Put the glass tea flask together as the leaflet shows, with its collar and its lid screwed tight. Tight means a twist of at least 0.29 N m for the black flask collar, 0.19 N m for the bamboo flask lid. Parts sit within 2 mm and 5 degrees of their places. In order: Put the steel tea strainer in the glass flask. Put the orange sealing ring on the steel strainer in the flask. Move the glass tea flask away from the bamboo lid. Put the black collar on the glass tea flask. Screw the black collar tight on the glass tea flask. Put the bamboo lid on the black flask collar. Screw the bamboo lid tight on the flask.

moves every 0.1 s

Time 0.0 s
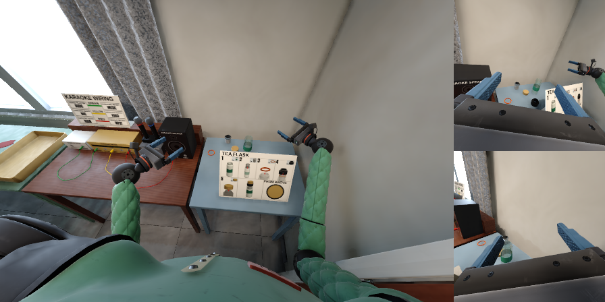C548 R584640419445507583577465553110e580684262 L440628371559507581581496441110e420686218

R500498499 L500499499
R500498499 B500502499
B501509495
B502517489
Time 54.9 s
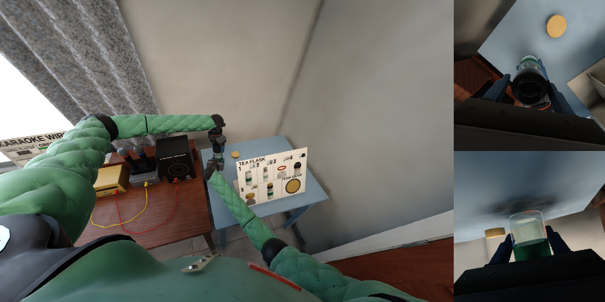C549 R486719420515547587401500517063e551682269 L486690417500600500579500439076e381597357

L500499498501452500500
L501498498500450500500
L501498499500449500500e505512498
L501498499500448500500
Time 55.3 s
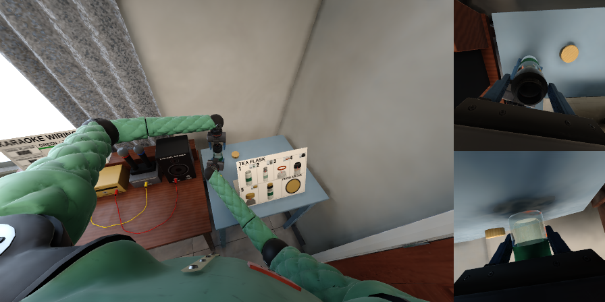C549 R486719420515547587401500517063e551682269 L486689417500600500600500508076e381601355

L500499498500448500500
L500499499501449500500
L501499499501448500500e505513497
L501498499500449500500
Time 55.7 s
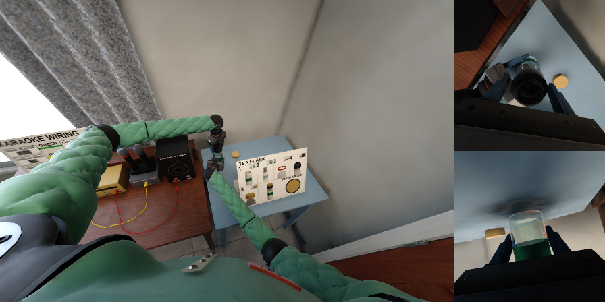C549 R486719420515547587401500517063e551682269 L486690417500600501572500569076e381606353

L501498498500448500500
L501499498500448500500e505514496
L501499499500449500500
L501498499500449500500
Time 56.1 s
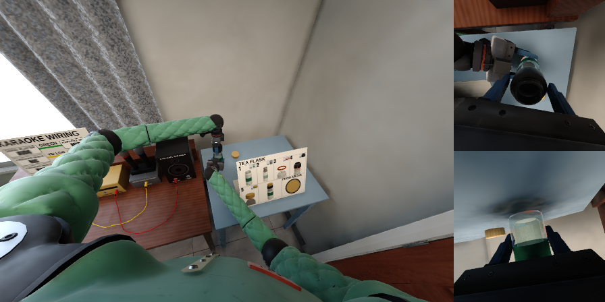C549 R486719420515547587401500517063e551682269 L486690417500600500494500600076e381611350

L501499498500448500500
L501499498501449500500e506513496
L501499498501449500500
L501498499500449500500
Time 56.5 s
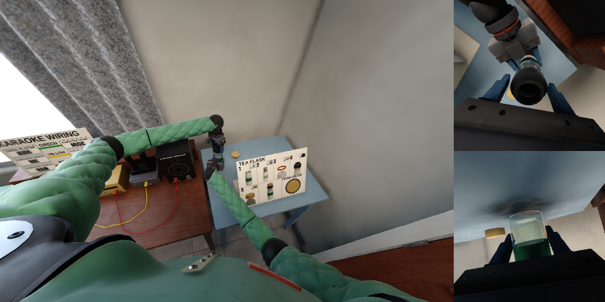C549 R486719420515547587401500517063e551682269 L486690417500600500432500574076e382617348

L501499499500448500500
L501498499500448500500e507515495
L501499498501450500500
L500498499501459500500
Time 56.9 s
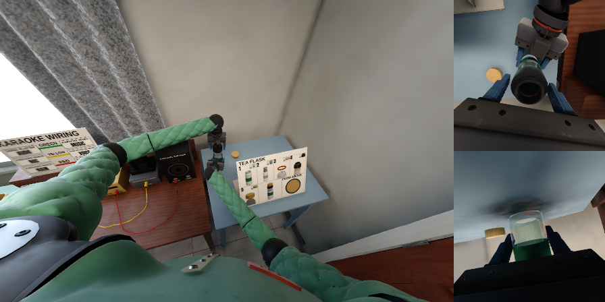C549 R486719420515547587401500517063e551682269 L486689417500600500400500506076e383623344

L500499498500472500480
L501498499500485500500
hold
hold
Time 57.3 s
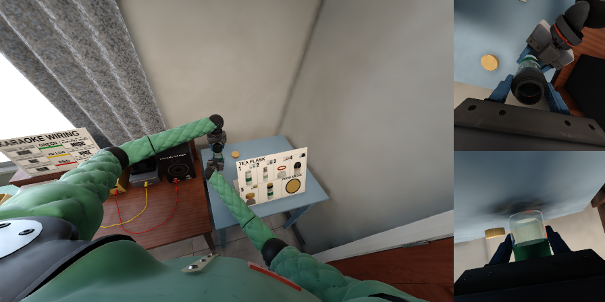C549 R486719420515547587401500517063e551682269 L486690417500600500405500470064e384626343

hold
hold
L501498499500514500500
L501499499500530500500
L500499499500544500500e500485510
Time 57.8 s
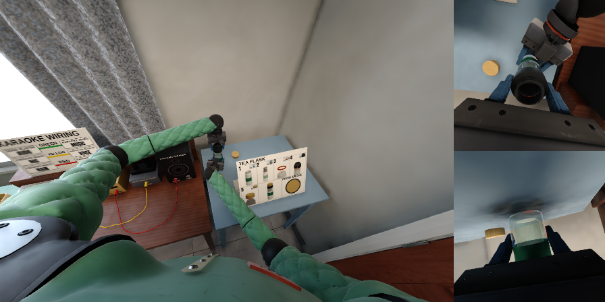C549 R486719420515547587401500517063e551682269 L486690417500600500400500492064e383624344

L500499499500551501500
L500499499500555501500
L500499499500555501500
L500499499500554501500e501485510
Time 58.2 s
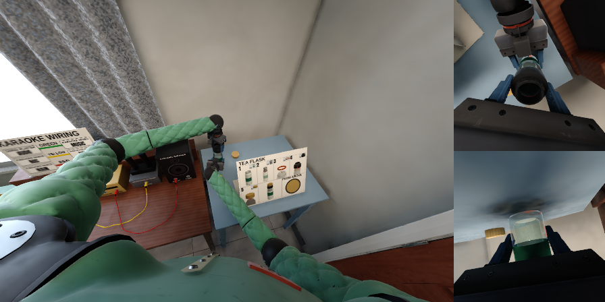C549 R486719420515547587401500517063e551682269 L486690417500600500424500565064e382618347

L500499499500554501500
L500499499500555501500
L500499499500556501500
L500499500500554501500e504486509
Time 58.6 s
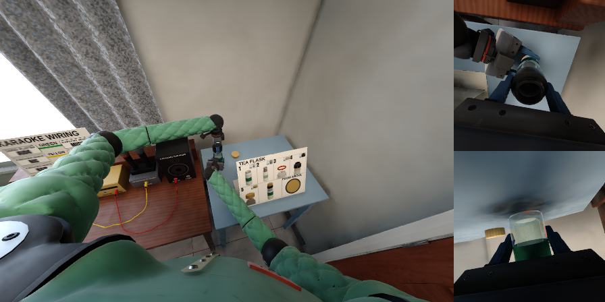C549 R486719420515547587401500517063e551682269 L486690417500600500496500600064e381611351

L500499500500555501500
L500499500500556501500
L500499499500555500500
L500499499500554500500e504488508
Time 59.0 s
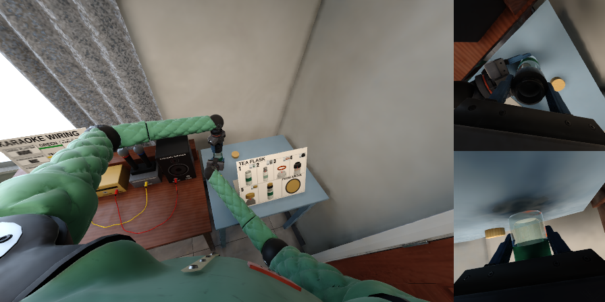C549 R486719420515548587401500517063e551682269 L486690417500600500571500571064e381606353

L500499499500555501500
L501499500500555501500
L501499500500554501500
L500499500500546501500
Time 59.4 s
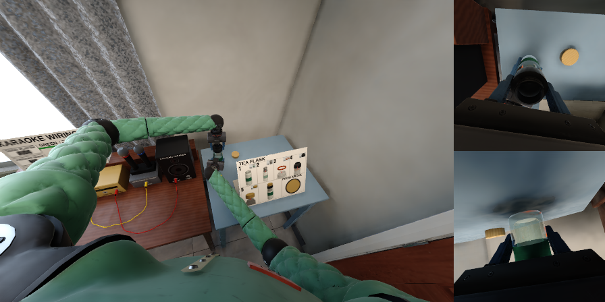C549 R486719420515548587401500517063e551682269 L486690417500600500600500507064e381600356

L500499499501536501500e505493505
L500499499501527501500
L501498499500522501500
L500498499500517500500
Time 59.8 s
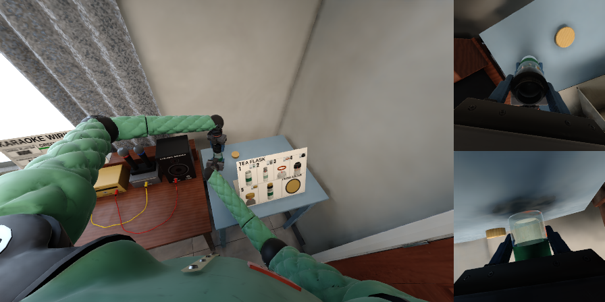C549 R486719420516547587402500518063e551682269 L486690417500600500590500457065e381598357

L500498500500512501500
hold
hold
hold
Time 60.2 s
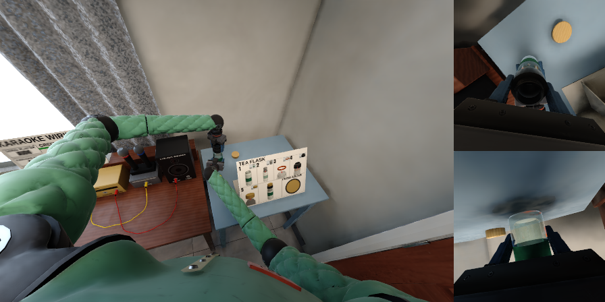C549 R486719420516547587402500518063e551682269 L486690417500600500586500448064e381597357

L500498498501502500523
hold
hold
L501499499500501501500
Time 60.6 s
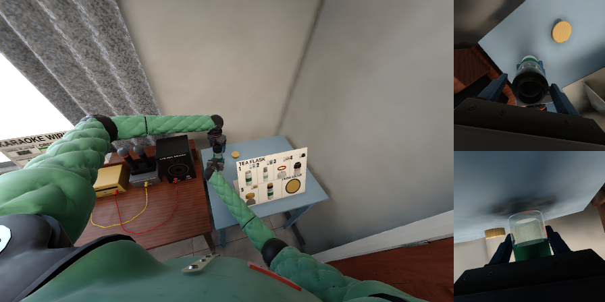C549 R486719420515547587401500517063e552682269 L486690417500600501585500447087e381597357

L502491499
L501477499
L503466500500497499500
L507464502499491498500
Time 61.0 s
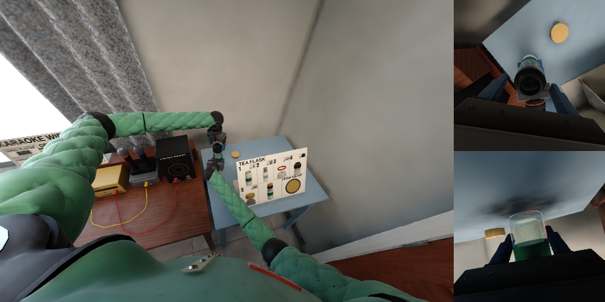C549 R486719420514547587401500517063e552682268 L486682417500600500586500448087e380594357

L517472509496482496504e513495509
L531483520491474493500e528506513
L544496529488467492500e545518516
L550512530487463494497e555525515
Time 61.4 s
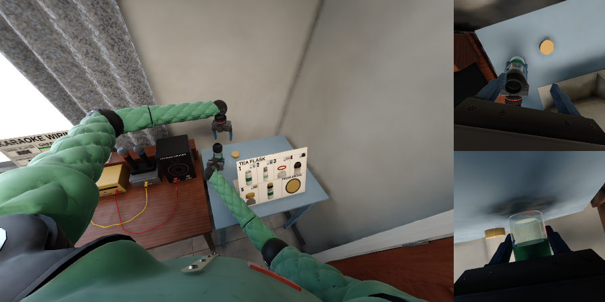C549 R487719420515547587401500517063e552682269 L498675426510599491598488483091e390595362

L549527527490460498500e559526513
L540540518495459505500
L530550509501458510500
L518557501506459513500
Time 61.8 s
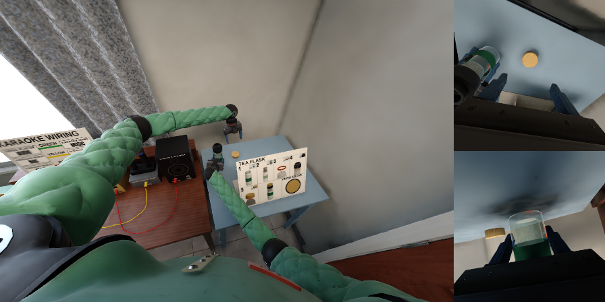C549 R486719419515547587401500517063e551682268 L515691434513599489590493543088e410605365

L510558497507462513500e537525497
L504551496506468510500e532523496
L501537497504477506500e524520495
L500526496503484503500e518516496
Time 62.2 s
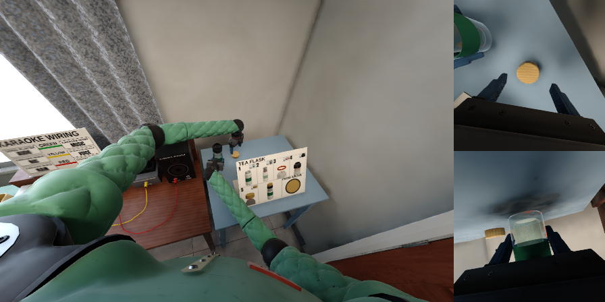C549 R486719420515547587401500517063e551682268 L517711434501600499563500577088e421614364

L500514498502491501500
L500506499501496501500
hold
L501499498500500500500
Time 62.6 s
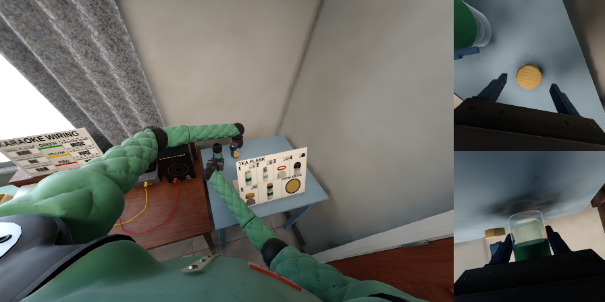C549 R486719420515547587401500517063e551682268 L517717434500600501553500585088e422616363

hold
L501498499
hold
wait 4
L500506498500499500500
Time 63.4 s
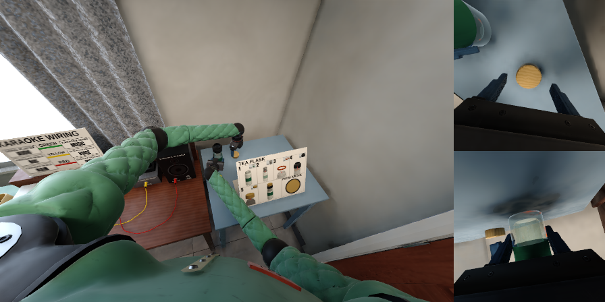C549 R486719420515547587401500517063e551682268 L517717434500600500554500584088e422616363

L499513498
L499515498500499500500
L500513499
L500510499
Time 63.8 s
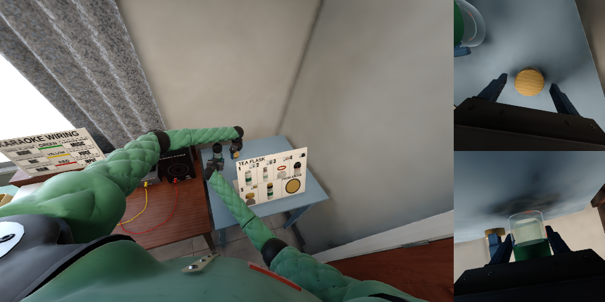C549 R486719420515547587401500517063e551682268 L517725433500600500552500585088e424619361

L500508499500500500464
hold
hold
L500498499
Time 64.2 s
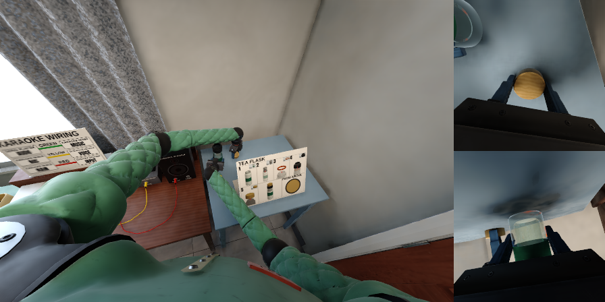C549 R486719420515547587401500517063e551682268 L517726433500600500552500585057e425621361

hold
hold
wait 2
L501487499500495500500
L500475499500488500500
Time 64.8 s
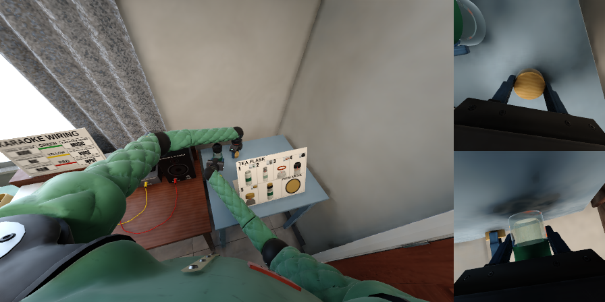C549 R486719420515547587401500517063e551682268 L517723433500600500548500588057e425620361

L499464501500475500500
L497460502500463500500e493490504
L495459504500457500500e494490504
L492461505500454500500e493492503
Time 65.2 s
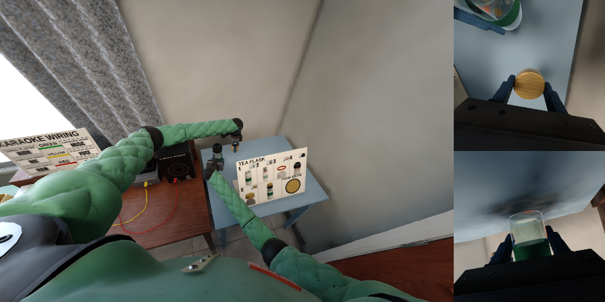C549 R486719420515547587401500517063e551682268 L515707435500600501494499600057e418615362

L491464503499454500500
L489465502499454500500
L485466500500454500500
L483467496500454500500e485497498
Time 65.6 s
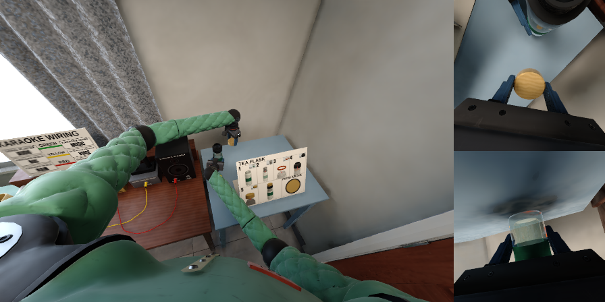C549 R486719420515547587401500517063e551682268 L509693436500600500431500573057e410613362

L480467491500453500500e481497496
L480468487500454500500e480499494
L478470483499454500500e477502491
L476470480499453500500e475502490
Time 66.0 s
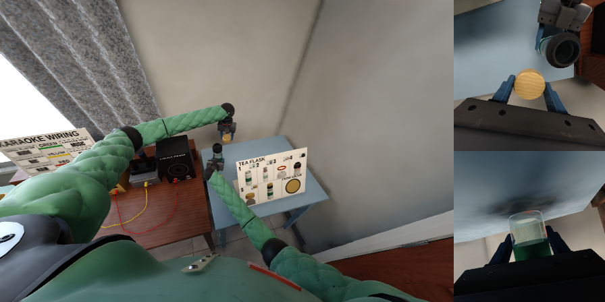C549 R486719420515547587401500517063e551682268 L500679430500600500401500511057e398612358

L476474477499454500500e475504488
L477479475500454500500e476506486
L478485476500454500500
L481492478499456500500
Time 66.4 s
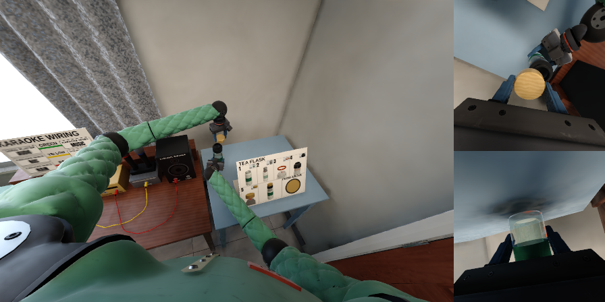C549 R486719420515547587401500517063e551682269 L490672421501600501416501445057e386614351

L486500483499461501500
L492507488500468501500
L496509493500477500500e500509495
L498507496500485500500
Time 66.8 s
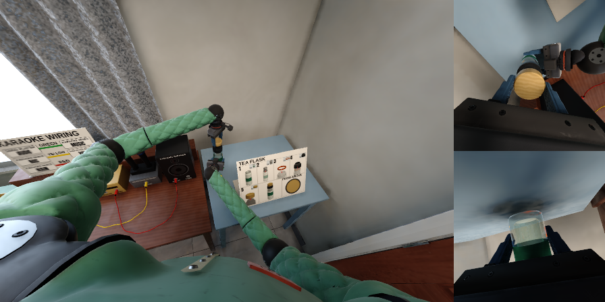C549 R486719420515547587401500517063e552682269 L486675417500600500446500416057e382619346

L500504498500492500500
hold
hold
hold
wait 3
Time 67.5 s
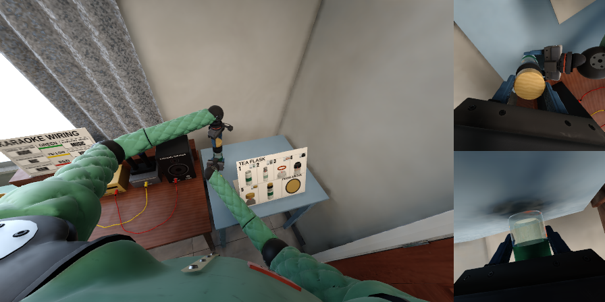C549 R486719420515547587401500517063e551682269 L486676417500600500450500413057e381620346

L500503500
L499507500501499501500
L500509499
L501508499
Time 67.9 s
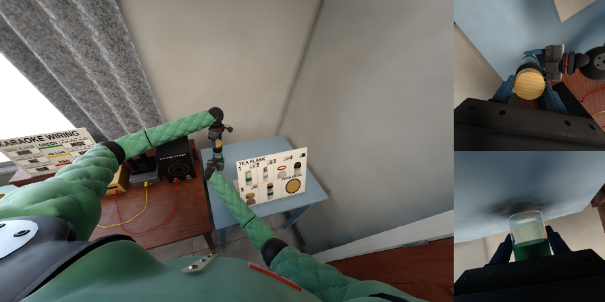C549 R486719420515547587401500517063e551682269 L486679417499600500451500413057e382621345

L501507499
L501505499500503500500
L501503498500515500500
L501500499500529500500
